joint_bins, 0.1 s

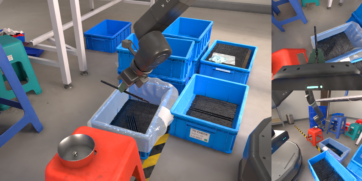R joints -49 70 68 124 -15 72, 506 505 349, 51 28 -81, 48 -88 1, 7. Torso joints 92. Camera -196 745 815, 78 -32 -54, -38 -92 0

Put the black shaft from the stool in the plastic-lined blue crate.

136 129 125 136 127 119 0 128
